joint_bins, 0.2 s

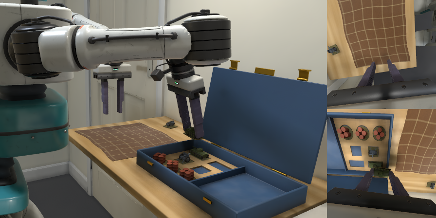R joints 97 39 -96 111 -100 82 -105, 480 -144 82, 25 0 -97, 4 100 0, 56. L joints 115 52 -117 125 -81 76 -18, 366 208 72, 0 0 -100, -100 -6 0, 44. Torso joints 274. Base. Camera -64 -913 364, 48 84 -23, 87 -49 3

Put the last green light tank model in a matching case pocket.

130 156 126 132 132 122 94 93 128 128 128 128 128 128 128 87 128 128 128 128
